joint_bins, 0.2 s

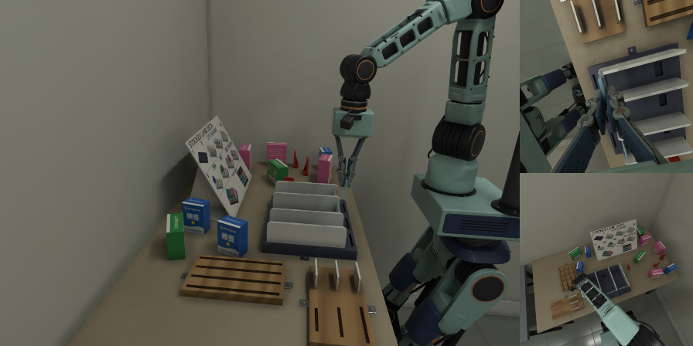R joints -46 1 -22 123 1 56 114, 351 147 216, 1 1 -100, 100 0 1, 4. Torso joints 391. Base. Camera 477 1084 570, 10 -93 -35, -99 -11 2

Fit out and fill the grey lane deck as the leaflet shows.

134 125 124 140 127 118 119 0 128 128 128 128
